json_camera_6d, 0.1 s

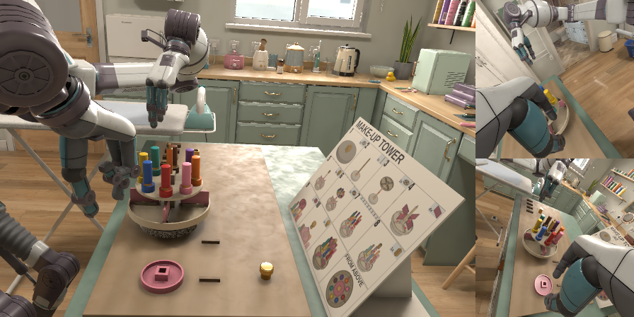R -199 57 552, -7 92 39, 45 -32 84, 19, tips 21 30 153, 22 86 155, 8 54 93. L -207 -105 943, -16 92 36, 4 -36 93, 18, tips 21 -31 153, 23 -85 155, 9 -54 93. Camera 1343, 7 -92 -39
{"right": {"position": [-0.199, 0.057, 0.552], "rotation": [-0.893, -0.230, 0.387, 0.445, -0.323, 0.835], "gripper": 0.019, "thumb": [0.021, 0.030, 0.153], "index": [0.022, 0.086, 0.155], "middle": [0.008, 0.054, 0.093]}, "left": {"position": [-0.207, -0.105, 0.943], "rotation": [-0.986, -0.164, -0.023, 0.038, -0.362, 0.931], "gripper": 0.018, "thumb": [0.021, -0.031, 0.153], "index": [0.023, -0.085, 0.155], "middle": [0.009, -0.054, 0.093]}}

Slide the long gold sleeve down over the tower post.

{"right": {"position": [-0.199, 0.056, 0.552], "rotation": [-0.893, -0.230, 0.387, 0.445, -0.321, 0.836], "gripper": 0.019, "thumb": [0.021, 0.030, 0.153], "index": [0.022, 0.085, 0.155], "middle": [0.008, 0.054, 0.092]}, "left": {"position": [-0.196, -0.107, 1.004], "rotation": [-0.981, -0.182, -0.070, 0.003, -0.372, 0.928], "gripper": 0.018, "thumb": [0.022, -0.031, 0.153], "index": [0.023, -0.084, 0.155], "middle": [0.009, -0.054, 0.093]}}
